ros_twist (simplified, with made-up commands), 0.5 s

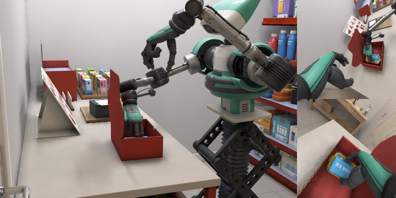R 496 138 928, 1 0 -100, 0 100 0, 51, tips 15 14 124, 24 79 125, 6 80 125, -10 43 56, -22 42 51. L 471 355 1246, 5 -6 -100, -70 71 -8, 50, tips 15 -14 124, 24 -79 125, 6 -80 125, -10 -40 66, -22 -39 60. Base. Camera 789 1403 1379, -25 -94 -22, -97 26 1

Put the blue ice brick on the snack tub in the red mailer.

right_twist: {linear: {x: -0.002, y: 0.000, z: 0.039}, angular: {x: 0.00, y: 0.00, z: 0.00}}
right_gripper: {position: 0.057}
right_thumb: {thumb_x: -0.002, thumb_y: -0.042, thumb_z: 0.005}
right_index: {index_x: 0.001, index_y: 0.020, index_z: 0.002}
right_middle: {middle_x: 0.001, middle_y: 0.025, middle_z: 0.005}
right_ring: {ring_x: 0.000, ring_y: 0.000, ring_z: 0.000}
right_little: {little_x: 0.000, little_y: 0.000, little_z: 0.000}
left_twist: {linear: {x: 0.000, y: 0.000, z: 0.000}, angular: {x: 0.00, y: 0.00, z: 0.00}}
left_gripper: {position: 0.049}
left_thumb: {thumb_x: 0.000, thumb_y: 0.000, thumb_z: 0.000}
left_index: {index_x: 0.000, index_y: 0.000, index_z: 0.000}
left_middle: {middle_x: 0.000, middle_y: 0.000, middle_z: 0.000}
left_ring: {ring_x: 0.000, ring_y: 0.000, ring_z: 0.000}
left_little: {little_x: 0.000, little_y: 0.000, little_z: 0.000}
cmd_vel: {linear: {x: 0.000, y: 0.000}, angular: {z: 0.000}}
